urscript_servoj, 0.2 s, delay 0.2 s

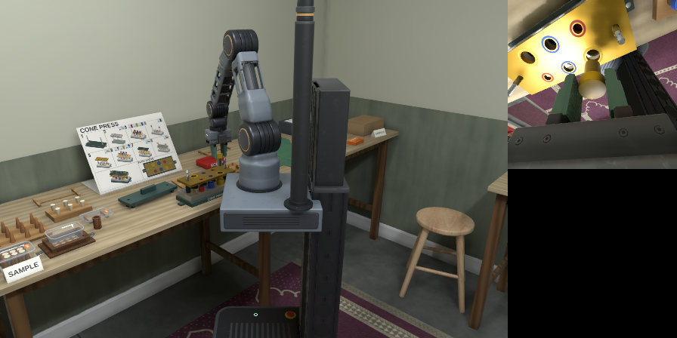R joints 62 18 128 0 34 0, 226 -307 176, 0 0 -100, -88 -48 0, 31. Torso joints 547. Base. Camera 59 1339 733, 1 -93 -35, -100 -1 -1
servoj([1.0755, 0.3070, 2.2373, 0.0020, 0.5935, -0.0015])
rq_move(171)
set_torso([0.547])
set_base([0.000, 0.000, 0.0000])

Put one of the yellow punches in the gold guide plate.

servoj([1.0795, 0.3735, 2.2465, 0.0020, 0.5164, -0.0055])
rq_move(254)
set_base([0.000, 0.000, -0.0005])
